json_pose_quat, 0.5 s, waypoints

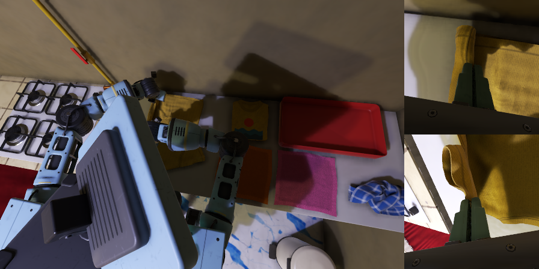R 411 127 106, 4 55 -83, -7 -83 -55, 3. L 683 140 56, 33 25 -91, -7 -96 -28, 2. Base. Camera 198 -283 898, 33 16 -93, 16 -98 -11
{"right": {"position": [0.411, 0.127, 0.106], "rotation": [0.288, -0.957, 0.039, -0.008], "gripper": 0.003}, "left": {"position": [0.683, 0.140, 0.056], "rotation": [0.137, -0.976, 0.058, -0.159], "gripper": 0.002}, "base": [0.000, 0.000, 0.000]}

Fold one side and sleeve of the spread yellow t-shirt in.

{"right": {"position": [0.407, 0.082, 0.081], "rotation": [0.347, -0.937, 0.035, -0.011]}, "left": {"position": [0.682, 0.117, 0.049], "rotation": [0.247, -0.953, 0.074, -0.161], "gripper": 0.003}}
